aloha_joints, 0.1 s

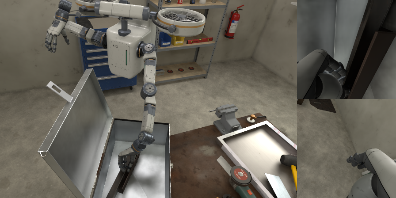R joints 145 77 -90 123 -77 102 -132, 321 -255 1289, 0 0 -100, 100 0 0, 96, tips 15 -12 123, 21 106 124, 4 106 125, -13 107 122, -28 104 102. L joints 60 26 -69 10 -62 56 31, 584 315 832, 55 18 -81, 9 96 28, 1, tips 15 -37 126, 20 -56 126, 5 -51 124, -12 -45 120, -27 -50 110. Torso joints 659. Camera 1123 612 1815, -73 -28 -63, -41 91 7
[1.050, 0.447, -1.207, 0.175, -1.086, 0.979, 0.546, 0.01, 0.015, -0.037, 0.126, 0.020, -0.056, 0.126, 0.005, -0.051, 0.124, -0.012, -0.045, 0.120, -0.027, -0.050, 0.110, 2.531, 1.345, -1.569, 2.155, -1.338, 1.787, -2.306, 1.00, 0.015, -0.012, 0.123, 0.021, 0.106, 0.124, 0.004, 0.106, 0.125, -0.013, 0.107, 0.122, -0.028, 0.104, 0.102, 0.659]

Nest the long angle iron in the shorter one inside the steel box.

[1.047, 0.504, -1.263, 0.288, -1.071, 0.955, 0.612, 0.14, 0.015, -0.030, 0.125, 0.021, -0.066, 0.126, 0.005, -0.062, 0.124, -0.013, -0.058, 0.121, -0.027, -0.065, 0.111, 2.532, 1.344, -1.568, 2.154, -1.337, 1.788, -2.305, 1.00, 0.015, -0.012, 0.123, 0.021, 0.106, 0.124, 0.004, 0.106, 0.125, -0.013, 0.107, 0.122, -0.028, 0.104, 0.102, 0.659]
